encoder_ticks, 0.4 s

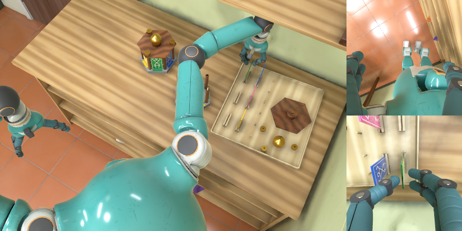R joints 104 46 106 70 87 92 50, 356 -690 138, 0 1 -100, 81 59 0, 14, tips 0 -16 145, 12 15 147, -12 16 147. L joints 131 72 -58 121 -47 106 -1, 300 145 377, 0 0 -100, 0 -100 0, 126, tips 0 75 145, 12 -74 147, -12 -74 147. Torso joints 436. Base. Camera -225 -51 1257, 41 -19 -89, -47 -88 -3
3234,2577,3256,2844,3038,3096,2617,14,0,-16,145,12,15,147,-12,16,147,3537,2863,1390,3420,1517,3256,2036,126,0,75,145,12,-74,147,-12,-74,147,436,0,0,2048

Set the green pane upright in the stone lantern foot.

3230,2586,3258,2833,3042,3092,2618,14,0,-16,145,12,15,147,-12,15,147,3538,2862,1389,3419,1518,3257,2037,126,0,75,145,12,-74,147,-12,-74,147,436,0,0,2048
